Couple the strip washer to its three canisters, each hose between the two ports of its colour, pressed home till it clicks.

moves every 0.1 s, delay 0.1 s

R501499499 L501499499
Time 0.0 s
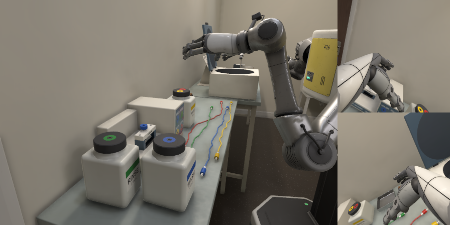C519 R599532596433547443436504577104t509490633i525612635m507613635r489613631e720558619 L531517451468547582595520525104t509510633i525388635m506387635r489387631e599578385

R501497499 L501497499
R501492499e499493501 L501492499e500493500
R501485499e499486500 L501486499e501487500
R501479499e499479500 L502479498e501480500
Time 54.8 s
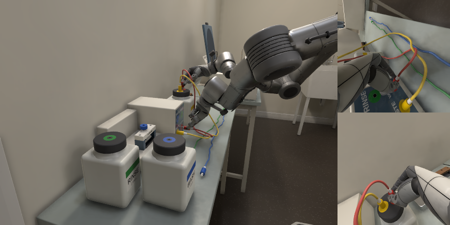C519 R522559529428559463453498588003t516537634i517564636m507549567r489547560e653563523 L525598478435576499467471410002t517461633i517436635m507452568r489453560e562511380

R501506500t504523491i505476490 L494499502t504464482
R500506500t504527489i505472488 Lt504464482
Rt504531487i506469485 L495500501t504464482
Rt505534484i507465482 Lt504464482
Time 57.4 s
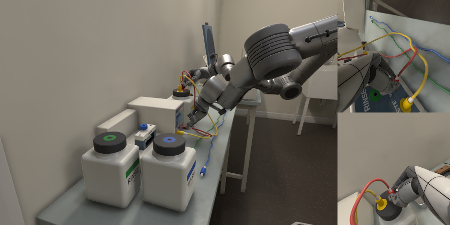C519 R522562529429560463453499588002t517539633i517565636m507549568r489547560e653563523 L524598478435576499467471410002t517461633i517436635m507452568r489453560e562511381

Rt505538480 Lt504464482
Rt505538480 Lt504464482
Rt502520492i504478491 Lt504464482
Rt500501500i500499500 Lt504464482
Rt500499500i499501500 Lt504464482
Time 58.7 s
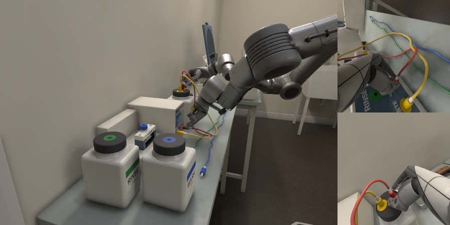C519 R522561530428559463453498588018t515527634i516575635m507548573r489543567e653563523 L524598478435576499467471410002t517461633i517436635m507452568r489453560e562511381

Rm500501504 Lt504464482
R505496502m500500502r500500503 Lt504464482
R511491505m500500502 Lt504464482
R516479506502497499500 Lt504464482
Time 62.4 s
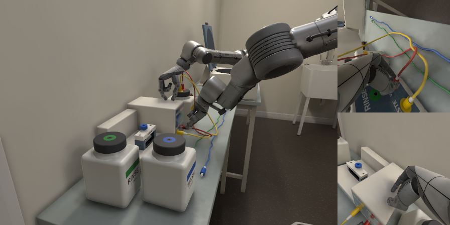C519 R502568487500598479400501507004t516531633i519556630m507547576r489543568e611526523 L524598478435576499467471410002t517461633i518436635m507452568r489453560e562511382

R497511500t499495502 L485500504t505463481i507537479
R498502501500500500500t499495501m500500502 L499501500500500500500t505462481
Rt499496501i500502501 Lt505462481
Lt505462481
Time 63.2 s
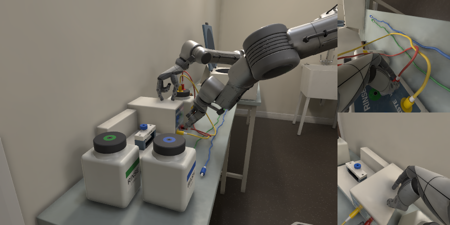C519 R501567487499598479400501507017t515527635i516574636m507546580r489543571e611526524 L522599479435576499467471410002t517462634i518437635m507452568r489453560e562511382

R504510502500500501500 L493501501t505462480
R504514502t500499500 L490501502500499501500t505462481
R502517502 L488501503t505462481
Rt499495501 L487501502t505462481
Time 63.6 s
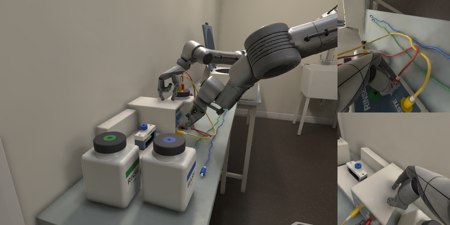C519 R502567487498598479400499507013t515531634i516574636m507546580r489543571e612527524 L522599479435576499467471410002t517462633i518437635m507452568r489453560e562511383

Rt499494501i500499500 Lt505462481
Rt499493501 L488502502t505462481
Rt499493501 Lt505462481
Rt499493501 L489502501t505462481
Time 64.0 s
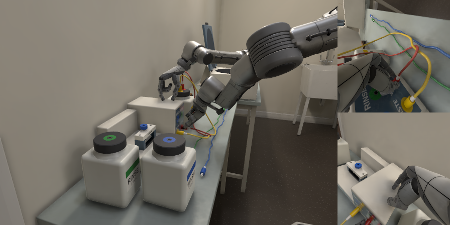C519 R502567487498598480400499507014t515530633i516574636m507547580r489543571e611527523 L522598479435576499467471410002t517462633i518437635m507452568r489453560e562511384

L494502500t505462481
Rt499493502 L498502498t505462481
Rt498493502i499500500 L501502498t505462481
Rt499493502 L502502497500500500500t505462481
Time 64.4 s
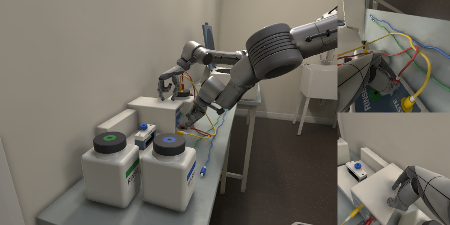C519 R501567487498598479400500507015t515528634i516572635m507547580r489543571e611527523 L522598479434575499467471410002t517462633i518437635m507452568r489453560e562512383

Ri499502500 Lt505462481
Lt505462480
Lt505462480
Ri500503500 Lt505462480
R503515502 Lt503470487i505529486
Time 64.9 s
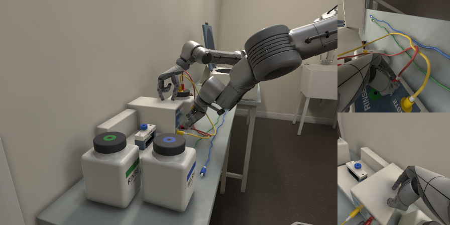C519 R501567487499598479400501507015t515528634i516573635m507547580r489543571e611527524 L522599479434575500467471410002t517462633i518437635m507452568r489453560e562512382

R503506502 Lt501490497i502510497
R503493503 L502501498t500501500i500499500
R506471505501500501500t498492502
R512447507502500501500t500497501i500500501 L503499498
R521439512504501500500t501504499i500499500 L509492498t500500499i500500499
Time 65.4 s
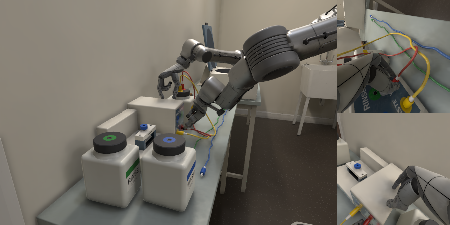C519 R502560489499598480400501507023t514522636i516575635m507547580r489543571e612524528 L522599479435576499467471410006t516464634i517434635m507452568r489453560e562512381

R528443518506502499500t501506499i500499500e504477527 L515485497500499500500t500502500i500498500
R533450524507502498500 L519481489501492501500t499508500i500493500m500501503r500501503
R537459530508503497500 L520482480503485502500i499492501m500500505r500503506
R540477536510504497500 L514490471504479503500i499495500m500500506r500503507
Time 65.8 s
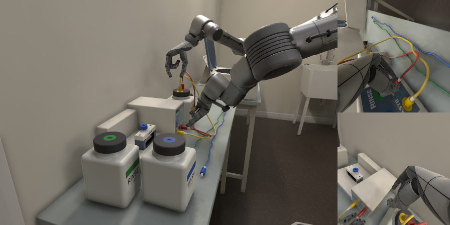C519 R516537500500600490401501511017t515527635i516574635m507547580r489543571e616516541 L529592474434575494477472407014t515470634i517428635m507452571r489455563e562513374

R543493540512504496500 L506498466504475503500m499500507r500502507e511524477
R544503544512504496500 L502503464504474503500m499500504e512525480
R544505545512504496500 L502504464504474504500r500500503e513524482
R545506545513504496500 L502504465504474504500t500500501m500500502e513524485
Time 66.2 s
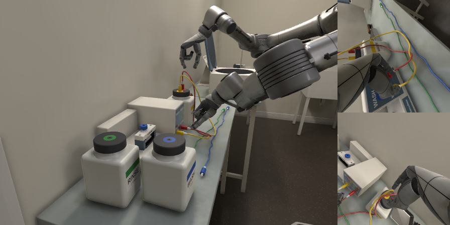C519 R531536515503600505401502516017t515527635i516574635m507547580r489543571e629516554 L531592461436574477508477403017t515472634i517426635m507452576r489457570e567522364

R545505545513505496500 L502503465504474504500r500500501e513522488
R545506544513505496500 L502504464504474504500m500500502e513521489
R544507544512505496500 L501503463504473504500m500500502e513519490
R543508544512505496500 L501503463504473504500m500500502e513518492
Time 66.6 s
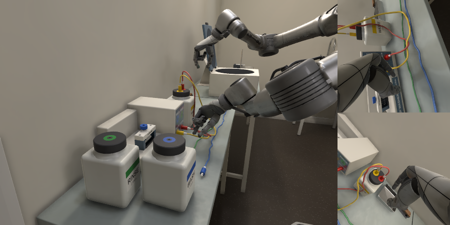C519 R550539534508597522403503523017t515527635i516574635m507547580r489543571e644514565 L531593446445573460544485411017t515472634i517426635m507453578r489457571e572531358

R543511544513505496500 L501503463504474504500e513517492
R540521540512504496500 L501504464504474504500e513516493
R536533535510503497500 L500504463504474503500
R531543531509503497500 L500504463503474503500
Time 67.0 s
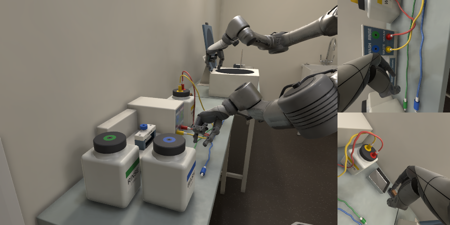C519 R567546553514592537404503529017t515527635i516574635m507547580r489543571e662513572 L532595430459574447574493433017t515472634i517426635m507453580r489457571e577537353

R528548528509503497500 L500503463503475503500
R527550527508503498500e527512501 L500502470503479503500
R528550527508503498500e526512500 L500502478502484503500
R528549527508503498500e524514498 L501501487501491502500
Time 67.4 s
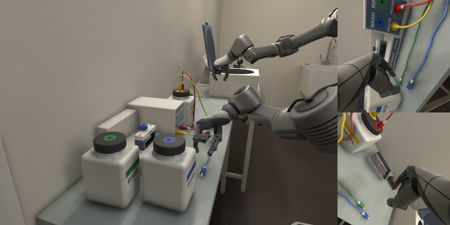C519 R581568567520586548406502534017t515527635i516574635m507547580r489543571e675518573 L532596416476576440593499463017t515472634i517426635m507453580r489457571e582542350

R528550526508503499500e521515496 L501500494500496501500
R527550526508503499500
R526547526507502498500
R522539521506502499500
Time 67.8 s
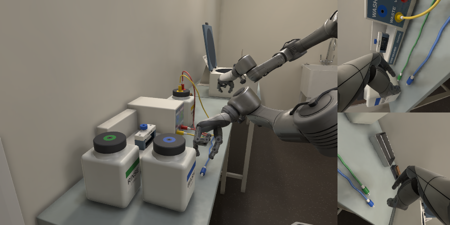C519 R591587577524580555408501538017t515527635i516574635m507547580r489543571e683524571 L532596414478576439594500466017t515472634i517426635m507453580r489457571e582542350

R516528515505502499500
R509515507
R504505502501500500500
R502500500
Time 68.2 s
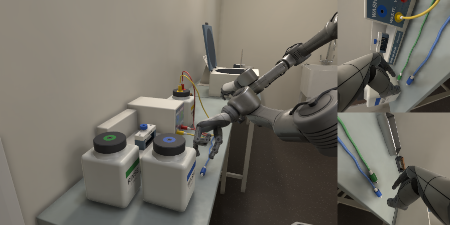C519 R596597583526577559408500540017t515527635i516574635m507547580r489543571e686527570 L532596414478576439594500466017t515472634i517426635m507453580r489457571e582542350

hold
hold
hold
R500510498501500500500 L501511498
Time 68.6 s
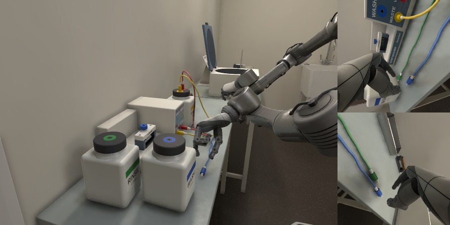C519 R597598584525577559408500540017t515527635i516574635m507547580r489543571e686527570 L532596414478576439594500466017t515472634i517426635m507453580r489457571e582542350

R499521497e493512493 L501523498
R500528497e492515491 L501532498e505508506
R500528498 L500532498
R501522499 L500524499
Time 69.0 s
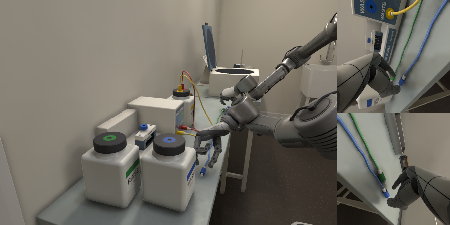C519 R596608583526576560408500540017t515527635i516574635m507547580r489543571e684533567 L532608414478576438594500466017t515472634i517426635m507453580r489457571e585546352

R501513499 L501514499500501500500
R501504499 L501506499
R501504499t500500499 Li500500501
Lt500501500
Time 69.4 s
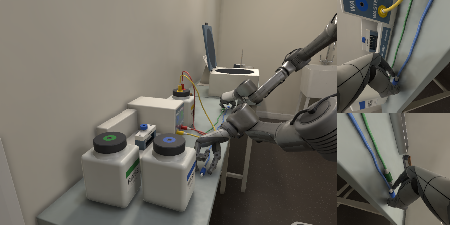C519 R596611583525576560408499540016t515528634i516574635m507547580r489543571e684535565 L532611414477575439594500465016t515471634i516426635m507453580r489457571e585547354

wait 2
Rt500506499i501496499m500500499 L501504498
Rt501515497i502487497m500500497r500501497 Lt500498500i500502500
R501501498t503529491i505474491m500500496r500500497 L502502499t501495500i501505500
R501499498t505540484i507465484m500500496r500500497 L502500499
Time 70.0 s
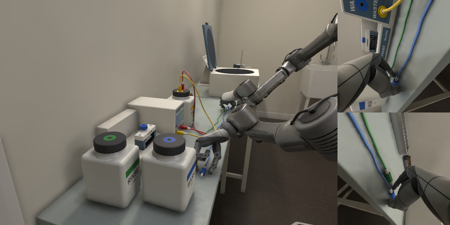C519 R596611583526576560408500540009t515531633i517566633m507546578r489544570e684535565 L532611414477575439594501465016t515472634i516427636m507453580r489457571e585547354

Rt504535484i505471485m500500497r500500497 L501499499t501494500i501507500
Rt503533485i505471485m500500497r500500497 Lt501494500i501507500
Rt504534484i506471485m500500497r500500497 Lt501495500i501508500
R501499499t504534484m500500497r500501497 L502500499t501495500i501508499
